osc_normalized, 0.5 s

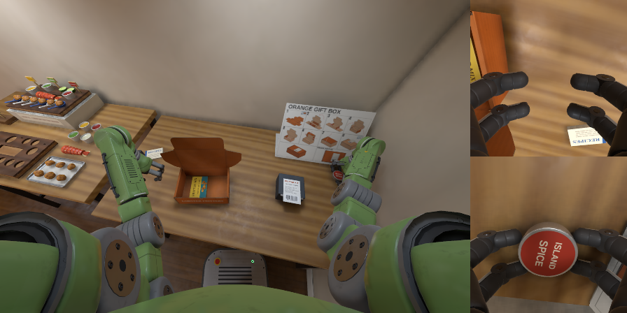R 507 -553 861, 0 0 -100, 100 0 0, 49, tips 18 -33 133, 18 32 131, -18 29 131, -18 -30 131. L 437 369 989, 0 -6 -100, 0 100 -6, 40, tips 18 28 130, 18 -27 130, -18 -28 131, -18 28 131. Base. Head 0 54. Camera 106 -1 1612, 58 0 -81, 0 -100 0

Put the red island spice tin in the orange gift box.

[0.001, -0.005, 0.186, 0.000, 0.000, 0.000, 0.53, 0.000, 0.038, -0.016, 0.000, -0.057, -0.020, 0.000, -0.040, -0.024, 0.000, 0.055, -0.021, 0.000, 0.000, 0.000, 0.000, 0.000, 0.000, 0.37, 0.000, 0.000, 0.000, 0.000, 0.000, 0.000, 0.000, 0.000, 0.000, 0.000, 0.000, 0.000, 0.000, 0.000, 0.000, 0.000, 0.000]
